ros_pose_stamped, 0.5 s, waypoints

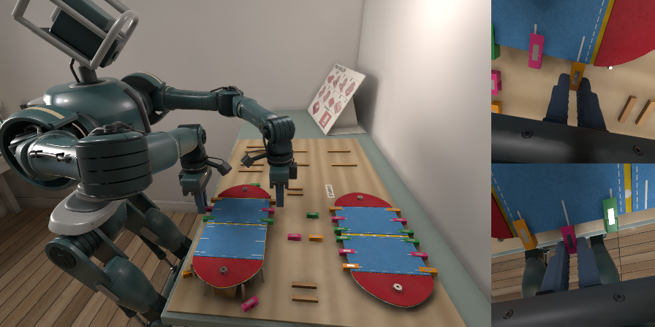R 315 -87 51, 0 0 -100, 0 -100 0, 11. L 526 -46 51, 0 0 -100, 0 100 0, 11. Base. Camera 547 -679 494, -15 88 -45, 99 14 -7
right_pose: {position: {x: 0.3149, y: -0.0872, z: 0.0514}, orientation: {x: -1.000, y: 0.002, z: -0.002, w: 0.000}}
right_gripper: {position: 0.0108}
left_pose: {position: {x: 0.5261, y: -0.0455, z: 0.0514}, orientation: {x: 0.002, y: 1.000, z: 0.000, w: 0.000}}
left_gripper: {position: 0.0108}
base: {forward: 0.0000, left: 0.0000, turn_left: 0.000}

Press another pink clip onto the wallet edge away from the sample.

right_pose: {position: {x: 0.3207, y: -0.0875, z: 0.0513}, orientation: {x: -1.000, y: 0.002, z: -0.002, w: 0.000}}
right_gripper: {position: 0.0002}
left_pose: {position: {x: 0.5207, y: -0.0458, z: 0.0518}, orientation: {x: 0.001, y: 1.000, z: 0.000, w: -0.001}}
left_gripper: {position: 0.0000}
